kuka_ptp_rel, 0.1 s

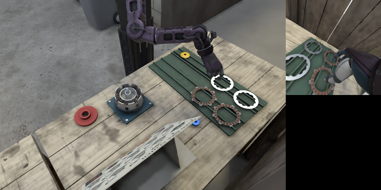R joints 32 39 -32 91 27 -70 49, 571 -251 149, 3 13 -99, 94 -33 -1, 33, tips 12 7 105, 18 71 105, 5 34 54, -8 32 50, -18 32 46. Torso joints 863. Base. Camera 747 -906 792, -43 46 -78, 77 63 -5

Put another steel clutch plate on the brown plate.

PTP_REL {A1 -0.28, A2 -2.50, A3 -0.99, A4 -3.33, A5 -1.91, A6 2.73, A7 0.14}
GRIP(32.4)
